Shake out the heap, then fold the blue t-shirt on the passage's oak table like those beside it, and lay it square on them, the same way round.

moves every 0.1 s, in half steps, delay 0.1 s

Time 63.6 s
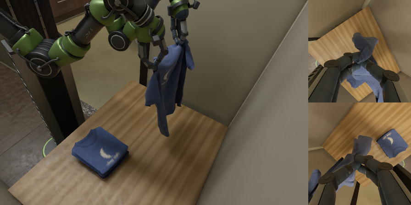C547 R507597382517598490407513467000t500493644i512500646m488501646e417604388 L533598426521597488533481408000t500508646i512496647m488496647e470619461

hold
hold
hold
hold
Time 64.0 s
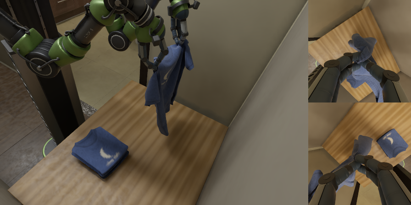C547 R507597382517598490407513467000t500493644i512500646m488501646e417604388 L533598426521597488534481408000t500508646i512496647m488496647e470619461

hold
hold
hold
hold
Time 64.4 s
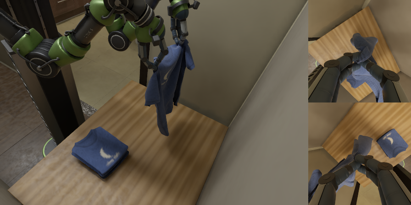C547 R507597382517598490407513467000t500493644i512500646m488501646e417604388 L533598426521597488533481408000t500508646i512496647m488496647e470619461

hold
hold
hold
hold
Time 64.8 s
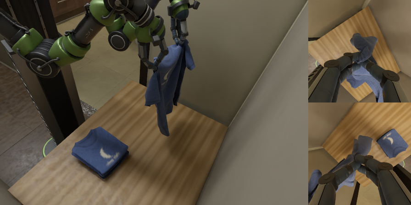C547 R507597382517598490407513467000t500493644i512500646m488501646e417604388 L533598426521597488534481408000t500508646i512496647m488496647e470619461

hold
hold
R496498499
R494498494 L496498494 B500501501
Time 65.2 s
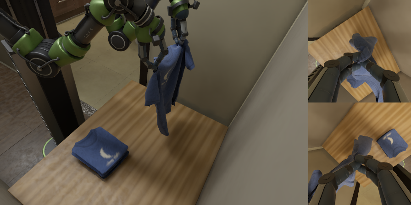C547 R507597382517598490407513467000t500493644i512500646m488501646e417604388 L533598426521597488534481408000t500508646i512496647m488496646e470619461

R492498487500502500500 L494498485498502499500 B499502504
R488498479500504500500 L494498475 B497503507
R485498471500506500500 L493498466498504499500 B496503510
R480498461500506500500 L490496456500506500500 B495505512
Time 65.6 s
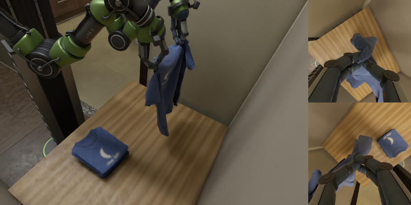C547 R507597382517598490407513467000t500493644i512500646m488501646e418604389 L533598426521597487534481408000t500508646i512496647m488496646e470619463

R475498449500508500500 L487496445500508500500 B495506515
R474500440500508500500 L487496432500508500500 B494507517
R472500433500510500500 L488498424500510500500 B493507519
R470498426500510500500 L486498417500510500500 B492508520
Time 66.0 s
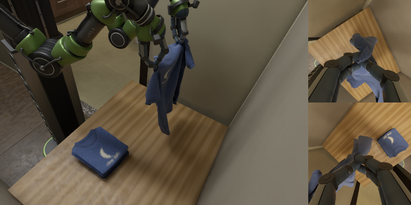C547 R507597384517598490407513466000t500493644i512500646m488501646e419605390 L533598428521597488535481408000t500508646i512496647m488496646e470619466

R467496423498512499500 L484498412498512499500 B492509521
R465496418498512499500 L481498407498512499500 B491510522
R465498418498512499500 L482498405498512499500 B491509523
R466500416500512500500 L484496406501512498500 B491509524
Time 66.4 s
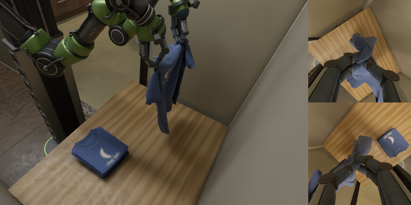C547 R507597384517598490407513466000t500493644i512500646m488501646e421606393 L534598428521597488535481408000t500508646i512496647m488496646e470617472

R464498415500512500500 L482496405501512498500 B492509523
R466498416500512500500 L484498406500512500500 B492509522
R469498419499512502500 L485498408498512499500 B492508521
R469498426499512502500 L485498414498512499500 B493508520
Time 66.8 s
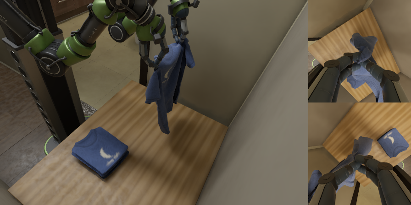C547 R507597384517598490407513466000t500493644i512500646m488501646e422607395 L534597429521597488535481408000t500508646i512496647m488496646e469616475

R470498433500510500500 L484498423498510499500 B493507518
R474498440500508500500 L487496432498508499500 B494507516
R478500448500508500500 L489498441500508500500 B495506513
R480498455 L490498450 B496504510
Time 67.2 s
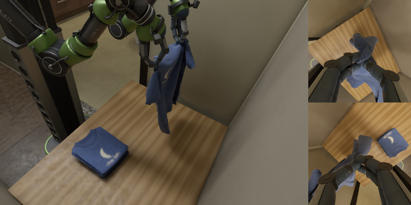C547 R507597384517598490407513466000t500493644i512500646m488501646e424608397 L534597428521597487535481408000t500508646i512496647m488496646e469614479

R485500465500506500500 L493500459500506500500 B497503508
R488498475 L493498472 B498502506
L494498485
R496498494 L496498494
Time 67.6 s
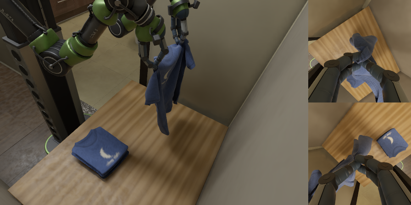C547 R507597383517598490406513467000t500493644i512500646m488501646e424608397 L533598427521597487534481408000t500508646i512496647m488496646e468613479

hold
hold
hold
hold
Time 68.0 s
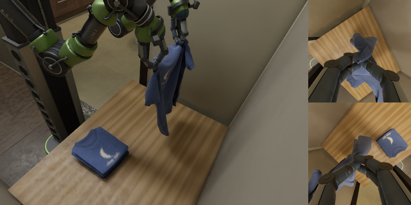C547 R507597382517598490406513467000t500493644i512500646m488501646e424608397 L533598426521597487534481408000t500508646i512496647m488496646e468613479

hold
hold
R496498501500502500500 L497496501
R494490498499510496500 L499490504498494499500
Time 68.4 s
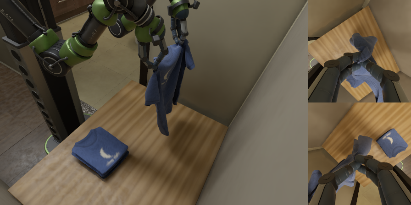C547 R507597382517598490406513467000t500493644i512500646m488501646e424608397 L533598426521597487534481408000t500508646i512496647m488496646e468613479

R493478495500518494500 L502476507497490501500
R499454489499524489500 L511454506497484501500
R510434482499526489500 L520432498497484501500
R525426477501520492500 L534424488497488501500
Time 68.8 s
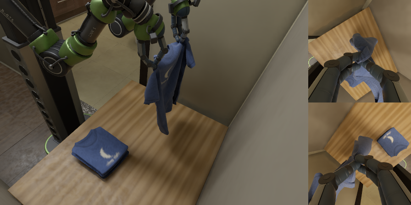C547 R507593381519597488404516476000t500493644i512500646m488501646e425607397 L534593427521597487539480410000t500508646i512496647m488496646e472610477

R529446476499512496500 L533444484
R494538500 L497538503
R447638530 L447638530
R428658543 L428658543
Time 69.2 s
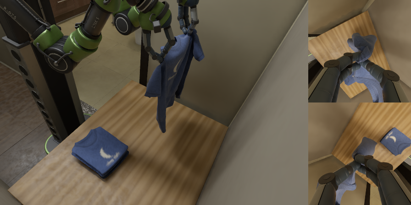C547 R510587378521597487403519483000t500493644i512500646m488501646e429604396 L539587425521597487543479412000t500508646i512496647m488496646e476606475

R442602533 L442602533
R494482500 L496482501
R554372466 L554374466
R581330450 L581330450
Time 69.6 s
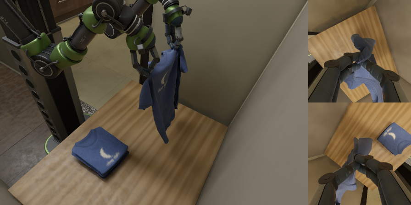C547 R501605384521597487403519483000t500493644i512500646m488501646e413615401 L530605430521597487543479412000t500508646i512496647m488496646e461618484

R565370459 L566370462
R512470489 L513470492
R450590527 L450590529
R410660553 L410660553
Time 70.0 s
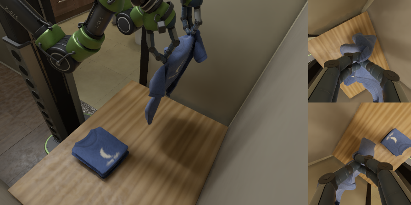C547 R513587377520597487403518483000t500493644i512500646m488501646e428605396 L541587424520597488543480412000t500508646i512496647m488496646e475607475

R418640548 L418640548
R459562522 L461560522
R527440482 L527440482
R578348451 L578348451
